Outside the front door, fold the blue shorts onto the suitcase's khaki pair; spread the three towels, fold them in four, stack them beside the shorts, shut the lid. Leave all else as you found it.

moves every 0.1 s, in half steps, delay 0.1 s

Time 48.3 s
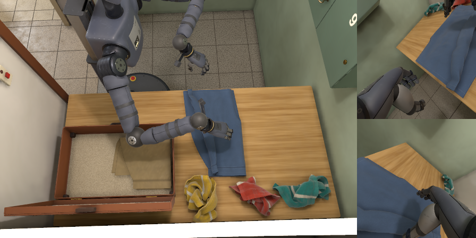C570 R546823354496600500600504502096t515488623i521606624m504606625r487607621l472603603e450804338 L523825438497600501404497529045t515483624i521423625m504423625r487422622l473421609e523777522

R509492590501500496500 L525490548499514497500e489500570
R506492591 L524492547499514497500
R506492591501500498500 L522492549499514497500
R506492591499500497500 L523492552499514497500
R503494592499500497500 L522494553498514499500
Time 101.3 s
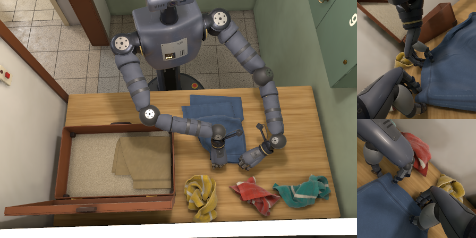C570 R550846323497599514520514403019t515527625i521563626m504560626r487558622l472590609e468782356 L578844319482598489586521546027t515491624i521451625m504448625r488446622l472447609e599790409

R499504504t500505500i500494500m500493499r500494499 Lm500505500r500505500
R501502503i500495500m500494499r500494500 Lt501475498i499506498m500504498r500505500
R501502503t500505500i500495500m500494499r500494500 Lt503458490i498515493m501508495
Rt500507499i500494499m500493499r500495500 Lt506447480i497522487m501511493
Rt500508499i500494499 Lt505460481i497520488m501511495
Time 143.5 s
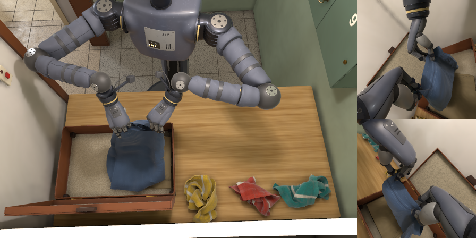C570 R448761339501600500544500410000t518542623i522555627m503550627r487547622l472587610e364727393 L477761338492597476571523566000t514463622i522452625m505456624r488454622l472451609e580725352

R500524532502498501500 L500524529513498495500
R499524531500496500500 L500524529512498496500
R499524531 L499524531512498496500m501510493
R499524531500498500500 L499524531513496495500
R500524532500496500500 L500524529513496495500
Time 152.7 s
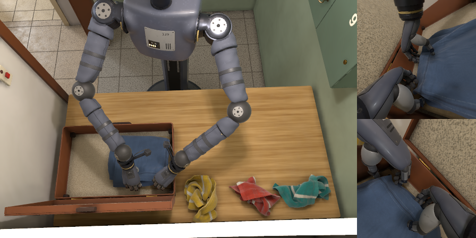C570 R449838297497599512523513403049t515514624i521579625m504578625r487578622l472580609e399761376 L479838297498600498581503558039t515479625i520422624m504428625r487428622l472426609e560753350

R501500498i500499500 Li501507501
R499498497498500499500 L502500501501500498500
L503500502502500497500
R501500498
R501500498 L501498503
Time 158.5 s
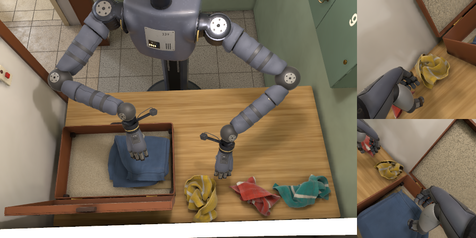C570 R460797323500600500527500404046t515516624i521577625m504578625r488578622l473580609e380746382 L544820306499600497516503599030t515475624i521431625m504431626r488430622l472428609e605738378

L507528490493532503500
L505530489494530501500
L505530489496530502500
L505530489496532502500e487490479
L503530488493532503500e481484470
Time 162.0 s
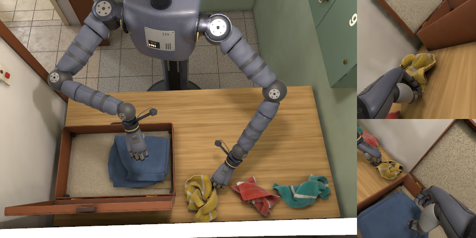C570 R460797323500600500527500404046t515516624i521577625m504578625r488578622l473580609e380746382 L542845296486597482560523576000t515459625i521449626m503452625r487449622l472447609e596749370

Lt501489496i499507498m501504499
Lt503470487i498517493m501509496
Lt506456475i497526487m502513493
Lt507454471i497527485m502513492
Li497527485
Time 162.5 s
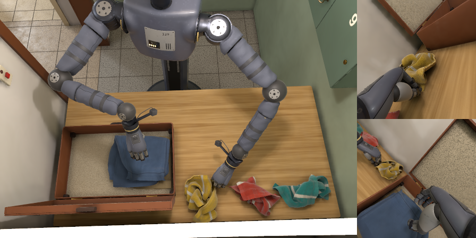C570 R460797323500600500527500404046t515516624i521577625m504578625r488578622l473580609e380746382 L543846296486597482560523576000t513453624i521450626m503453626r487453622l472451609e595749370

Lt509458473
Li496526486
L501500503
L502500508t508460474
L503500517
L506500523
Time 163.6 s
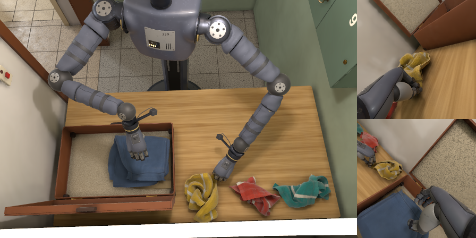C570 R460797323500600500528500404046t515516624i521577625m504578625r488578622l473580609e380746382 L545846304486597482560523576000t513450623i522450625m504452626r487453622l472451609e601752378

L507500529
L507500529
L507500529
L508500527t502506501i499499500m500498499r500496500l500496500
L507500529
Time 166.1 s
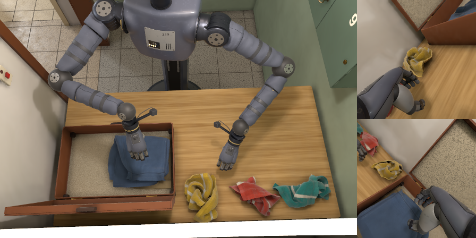C570 R460797323500600500527500404046t515516624i521577625m504578625r488578622l473580609e380747382 L552835319496600491541510591043t515482624i521425626m503424625r487425622l472422609e611757401

hold
L500500500
hold
L498500499500502500500t500499500m501501500r500501500l500501500
L498500496500508500500i500501500
L498498492500514500500
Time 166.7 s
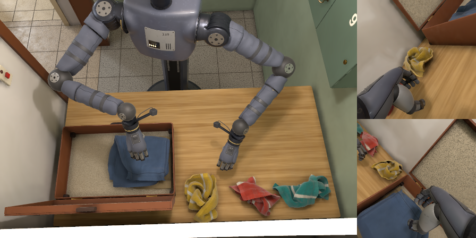C570 R460797323500600500527500404046t515516624i521577625m504578625r488578622l473580609e380746382 L552835319497600492541509591042t515481625i521425625m504424625r487425622l472423609e611757401

L498496484499522502500m500501500
L497496479499528502500
L500496476499530502500
L500494476499530502500
L497494476499530502500
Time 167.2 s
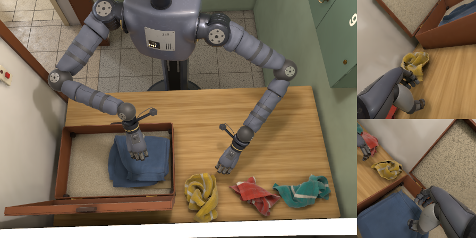C570 R460797323500600500527500404046t515516624i521577625m504578625r488578622l473580609e380746382 L551834314494599492560510579040t515481625i521426625m504426625r487425622l472423609e610753395

L496496478499532502500
L496496478499532502500
L494494477499532502500
L496494478499532502500
L497494476499532502500
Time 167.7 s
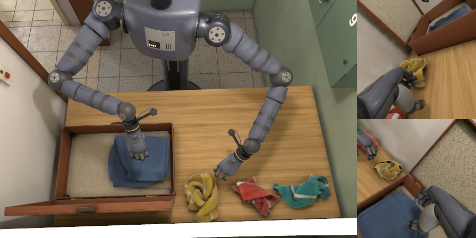C570 R460797323500600500527500404046t515516624i521577625m504578625r488578622l473580609e380746382 L550833307490599494580512559040t515481625i521426625m504426625r487425622l472423609e607755389

L497496476499532502500
L496496478497532501500
L496496478497532501500
L497496479500530500500
L496500481500526500500
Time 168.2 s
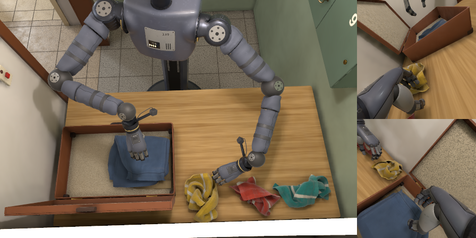C570 R460797323500600500527500404046t515516624i521577625m504578625r488578622l473580609e380746382 L549831301487599495594514532040t515481625i521426625m504426625r487425622l472423609e598762381

L497506483499520502500
L500514490500512500500
L501522496
L498526499
L498526499
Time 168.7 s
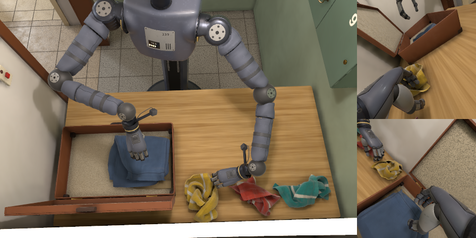C570 R460797323500600500527500404046t515516624i521577625m504578625r488578622l473580609e380746382 L549835298486599497597514520040t515481625i521426625m504426625r487425622l472423609e590765374

L499526497
L499524497
L497520498
L496516499
L496512499
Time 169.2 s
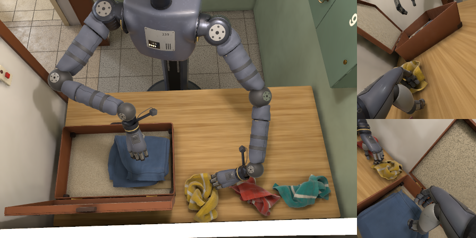C570 R460797323500600500527500404046t515516624i521577625m504578625r488578622l473580609e380746382 L548841297486599497597514520040t515481625i521426625m504426625r487425622l472423609e586768373

L496510499
L496510499
L496508499
L494508501
hold
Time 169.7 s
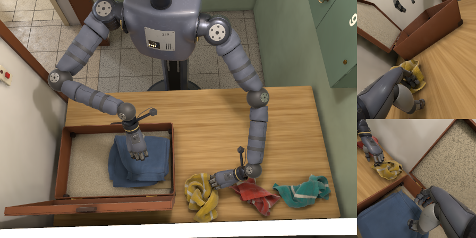C570 R460797323500600500527500404046t515516624i521577625m504578625r488578622l473580609e380746382 L547844297487599497597514520040t515481625i521426625m504426625r487425622l472423609e584769372

hold
L500502500
hold
hold
Lr500499499
L498500499499500502500t500495500i500505500m500505500r500506500l500504500
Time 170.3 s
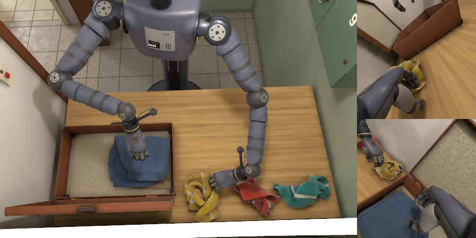C570 R460797323500600500527500404046t515516624i521577625m504578625r488578622l473580609e380746382 L547844297486599497597514520040t515481625i521426625m504426625r487425622l472423609e584770372

L497500501498500506500r500505500
L496502499498500506500t500495500m500505500l500505500
L496502499498500506500t500495500i500505500m500505500r500505500l500505500
L494500498498500506500t500495500m500505500r500505500l500505500
L494500501500500507500t500495500i500505500m500505500r500505500l500505500
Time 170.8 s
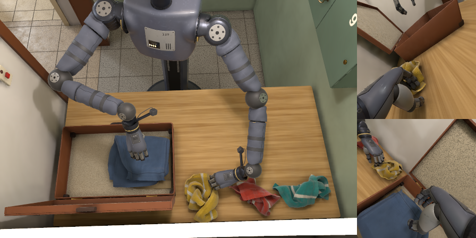C570 R460797323500600500527500404046t515516624i521577625m504578625r488578622l473580609e380746382 L545844297482598495596519520027t515475625i521433625m504433625r487432622l472430609e583771372

L496502499500500507500t500495500i500505500m500505500r500505500l500505500
L496502499499500509500t500495500i500505500m500505500r500505500l500505500
L494500498497500508500t500495500i500505500m500505500r500505500l500506500
L494500498t500495500i500505500m500505500r500505500l500506500e498496496
L494498498t500495500i500505500m500505500r500505500l500506500e501496496
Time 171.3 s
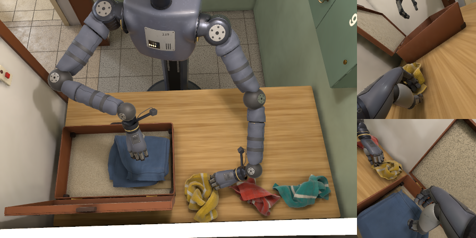C570 R460797323500600500527500404046t515516624i521577625m504578625r488578622l473580609e380746382 L544845297475597494595526519012t515467625i521440625m504441625r487440621l472438609e581772372

L494498498t500495500i500505500m500505500r500505500l500506500e499498497
L493500500t500494500i500505500m500505500r500505500l500506500
L493498500t500494500i500505500m500505500r500505500l500506500
Lt500494500i500506500m500505500r500505500l501506500
Lt500492499i500506499m500506499r500505500l501505500
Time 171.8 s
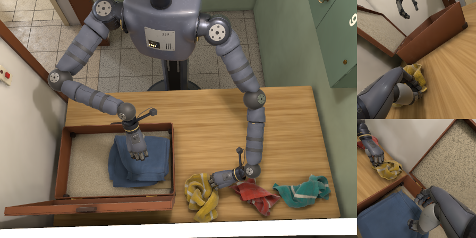C570 R460797323500600500527500404046t515516624i521577625m504578625r488578622l473580609e380746382 L542844296475597494595526519000t515461625i521446626m504448626r487448621l472447610e581771371

L500500500i500507498m500506499r500504500
Lt502479492i498511496m500506497
Lt505463482i497519492m501511494
Lt507453471i497524487m502515491
hold
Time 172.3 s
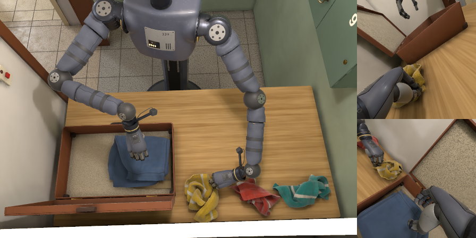C570 R460797323500600500527500404046t515516624i521577625m504578625r488578622l473580609e380746382 L542844296475597494595526519000t513456624i521451625m504449627r487453621l473451610e581771371

hold
L502496501t509460474
L503492502t509461475
L505488503
L506486506
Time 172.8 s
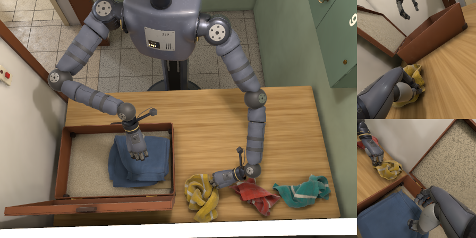C570 R460797323500600500527500404046t515516624i521577625m504578625r488578622l473580609e380746382 L542843297475597494595526519000t511450623i521455624m501448626r487453621l473451610e582771372

L507484507
L508482510
L508480517501494498500
L509480526502488497500
L511478534502486497500
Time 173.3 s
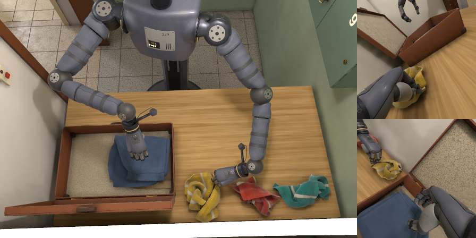C570 R460797323500600500527500404046t515516624i521577625m504578625r488578622l473580609e380746382 L545839300476597494594524522000t511449622i521455624m501448627r487453621l473451610e588769376

L510478538502484497500
L510478538502484497500
L509478537501484496500
L509478537502484494500
L509478537503486495500e540454530
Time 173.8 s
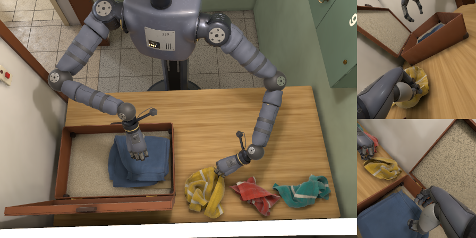C570 R460797323500600500527500404046t515516624i521577625m504578625r488578622l473580609e380746382 L547833310482598492591520536000t511449622i520457623m501448627r487453621l473451610e602763388

L509482530502488497500
L507486522501492498500
L502494511500496500500
L501498503
hold
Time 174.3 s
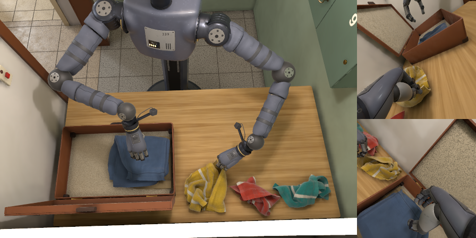C570 R460797323500600500527500404046t515516624i521577625m504578625r488578622l473580609e380746382 L549829316484598492588518544000t511449622i520457623m501448627r487453621l473451610e609754393

hold
hold
R497500505 L497498508500496500500
R493500507 L494494516500494500500
R489500512500502500500 L490490525500490500500
R488500514500504500500 L487490530500488500500
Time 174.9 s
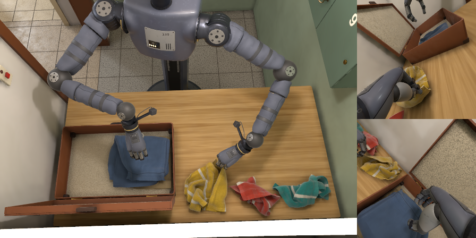C570 R459797324500600500527500404046t515516624i521577625m504578625r488578622l473580609e379746382 L548828318485598491587518547000t511449622i520457623m501448627r487453621l473451610e610753394

R485498514500506500500 L488490533501486498500
R485498514 L488488533500486500500
R485500514500504500500 L488488533500486500500
R485500514500504500500 L488490533500486500500
R485498514500504500500 L486488532500486500500
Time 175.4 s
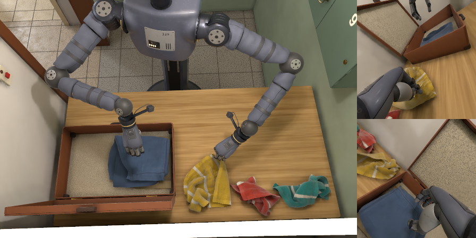C570 R456797328500600500523500403046t515516624i521577625m504578625r488578622l473580609e376747385 L545825326486599489580517558000t511448622i520457623m501448627r487453621l473451610e614745398

R485498514500504500500 L486488532500488500500
R489500512500504500500 L489490527502490501500
R491500506 L492494519502492501500
R495500504 L496496509500494500500
hold
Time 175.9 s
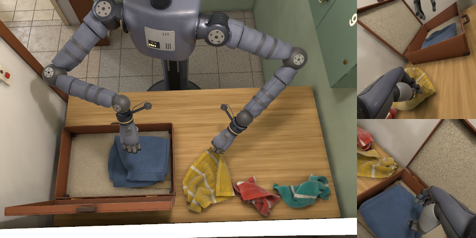C570 R452797331500600500520500402046t515516624i521577625m504578625r488578622l473580609e373747388 L542823333487598488574517565000t511448622i520457623m501448627r487453621l473451610e616740401

hold
hold
B499500504
B495500515
B490500531
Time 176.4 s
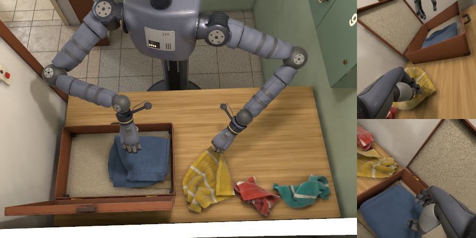C570 R453797331500600500521500402046t515516624i521577625m504578625r488578622l473580609e373747388 L543823334487598488573517566000t511448622i520457623m501448627r487453621l473451610e617740402

R505498503 L505498503 B484499546
R507496504 B480499558
B477499566
L501500503 B476498570
L499500502 B476498572
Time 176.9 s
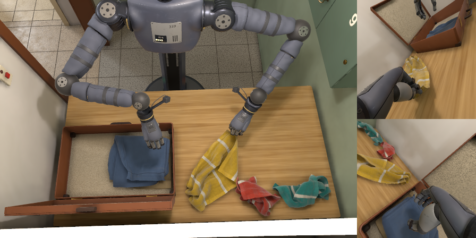C570 R479797337500600500540500408046t515516624i521577625m504578625r488578622l473580609e387747377 L567823357490598486559517579000t511448622i520457623m501447627r487453621l473451610e624739434

B477498567
R500500500 B480499558
B483499548
B488499535
R495502497 L498500496 B493500520
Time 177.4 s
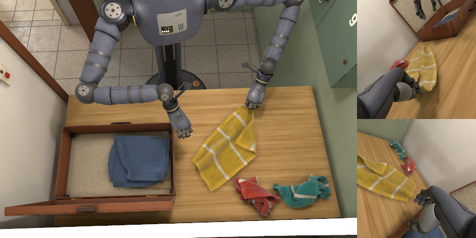C570 R506796349500600500559500420046t515516624i521577625m504578625r488578622l473580609e408747367 L587823389493598484539518590000t511448622i520457623m501447627r487453621l473451610e625739479

hold
R496502495 L497500493
hold
hold
hold
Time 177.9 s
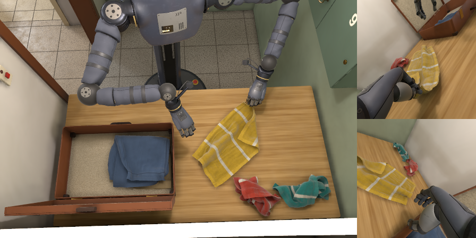C570 R508797350500600500561500421046t515516624i521577625m504578625r488578622l473580609e411747367 L588823391494598484538517591000t511448622i520457623m501447627r487453621l473451610e625740485

hold
hold
hold
hold
hold
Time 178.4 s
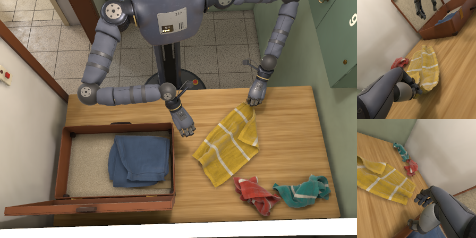C570 R508797350500600500561500421046t515516624i521577625m504578625r488578622l473580609e411747367 L588823391494598484538517591000t511448622i520458623m501447627r487453621l473451610e625739485

R502504497500498500500t500501500m500499500 L502506504499504502500
R503510492500496500500 L506512506499506502500
R506516487500494500500 L512516508497508501500
R508520484500494500500 L515522510496510502500i498517490
R508522481500492500500 L517526511496512502500
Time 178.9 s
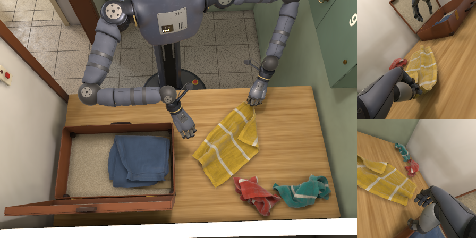C570 R509799348500600500564500423045t515517624i521577625m504577625r488578622l473580609e411748367 L589826393492598483542519589000t511448622i520458623m501447627r487453621l473451610e625739485

R508524481500492500500 L515526510496514502500
R508524481500492500500 L517526511496514502500
R508524481500490500500 L517526511494514501500
R508524481498490499500 L515526513493514503500
R507524483498492499500 L515526513495514504500
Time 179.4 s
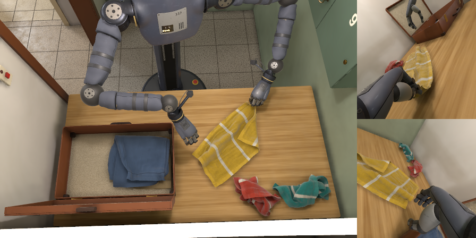C570 R511806343500600500570500428045t515517624i521577625m504577625r488578622l473580609e413750367 L594833396487597480552523582000t511448622i520458622m501447627r487453621l473451610e623745487

R506526484500494500500 L515526513495512504500
R503526485500494500500 L515528513493510503500
R499528487500494500500 L515528513492506504500e481542514
R495528489500494500500 L514528512492504504500e476546518
R496524492500494500500 L511524512494504506500e478540514
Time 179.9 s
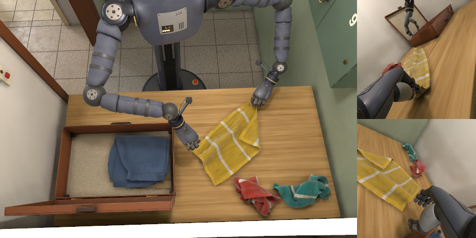C570 R512813339500600500574500433045t515517624i521577625m504577625r488578622l473580609e415752367 L598840399481595476558531575000t511448622i520458622m501447627r487453621l473451610e619754490

R496518495 L508518510495502504500e483530510
R498512496 L506512506e490516508
hold
hold
hold
hold
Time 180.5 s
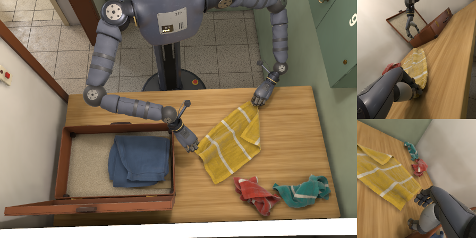C570 R511817338500600500576500434045t515517624i521577625m504577625r488578622l473580609e415753368 L599844400479594473558534574000t511448622i520458622m501447627r487453621l473451610e616761492

R500498500500498500500
hold
R500498500
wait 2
L503498502504502498500
L506496506506502494500t508473483i499510494m504512493r499496501l498496501
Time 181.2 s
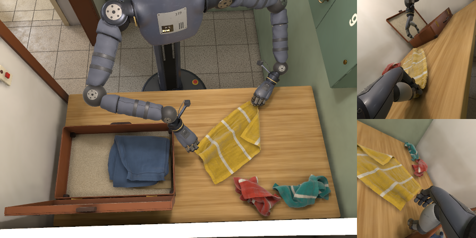C570 R511816338500600500576500435045t515517624i521577625m504577625r488578622l473580609e414753368 L599844401479594474558534574000t511448622i520458622m501447627r487453621l473451610e616761492

L506494506507500493500t505500498i501490502m503496498r499485502l497486501
L506494506510500492500t504530503i502471503m501484499r499475501l499474501
L506490506511500491500t503537503i502469503m501482499r500476500l501474499
L507486507510500492500t504544504i501473504m502482499r501484499
L504490505t502522501i499484501m501488499r501492499
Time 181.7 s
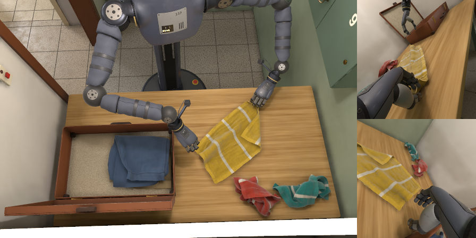C570 R511816338500600500576500435045t515517624i521577625m504577625r488578622l473580609e414753368 L601842403486597482561523576026t514473624i522433625m503430626r486428623l471425610e619755491

L501496503503500499500t500505500m500495500l501498499
L499500502
Lt500497500
hold
L500496500501496498500
L499492502504488498500
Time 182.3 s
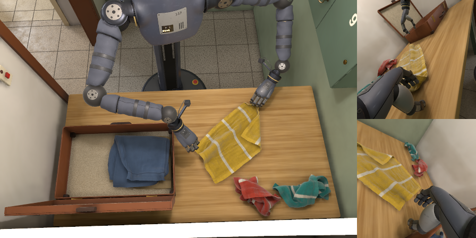C570 R511816338500600500576500435045t515517624i521577625m504577625r488578622l473580609e414753368 L601841403487598484561521576046t515484624i521423625m504423626r487423622l473421609e620752490

L498484503507480497500
L497478505511476495500
L497476505511472495500
L498476503511470495500
L499480504511474495500
